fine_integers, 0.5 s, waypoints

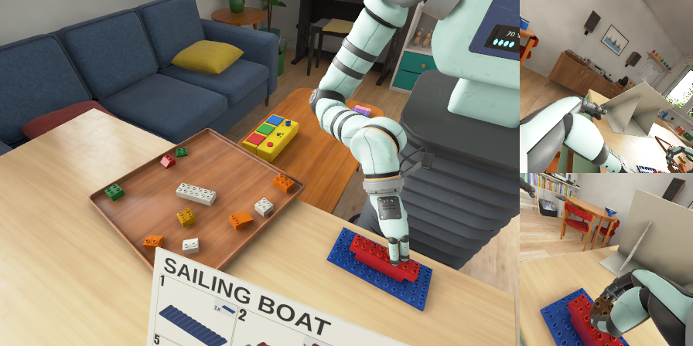R 384 -65 85, -11 35 -93, 94 33 1, 24, tips 13 22 104, 17 58 105, 3 59 105. L 362 279 152, 10 -98 -16, -99 -11 5, 81, tips 13 10 103, 18 -89 104, 3 -89 105. Base. Camera 754 -138 549, -61 -38 -70, -53 85 0
38440,-6471,8485,-16329,-23027,-3214,2434,1258,2160,10391,1693,5803,10490,284,5905,10462,36189,27900,15247,14276,-12274,11695,8060,1270,1026,10333,1783,-8897,10428,340,-8946,10526,0,0,0

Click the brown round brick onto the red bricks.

38228,-6199,7381,-16320,-23008,-3223,949,1490,4722,9398,1699,4064,9899,378,5066,10171,36179,27893,15254,14279,-12289,11699,8060,1268,1025,10334,1784,-8896,10429,340,-8945,10527,3,-11,3
